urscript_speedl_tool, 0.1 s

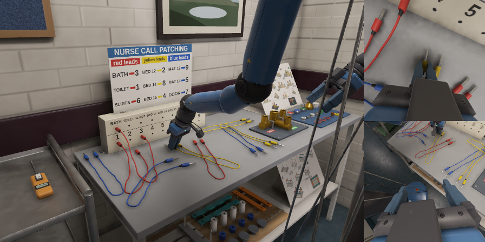R 444 227 789, -68 73 4, 5 0 100, 94. L -39 472 978, -31 91 26, 65 0 76, 13. Base. Camera 1269, 0 35 94, 100 0 0

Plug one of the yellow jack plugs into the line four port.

speedl(in_tool([0.000, 0.000, 0.000, 0.00, 0.00, 0.00]), a=5) # right
rq_move(0) # right
speedl(in_tool([0.000, 0.000, 0.000, 0.00, 0.00, 0.00]), a=5) # left
rq_move(254) # left
set_base([0.000, 0.000, 0.00])
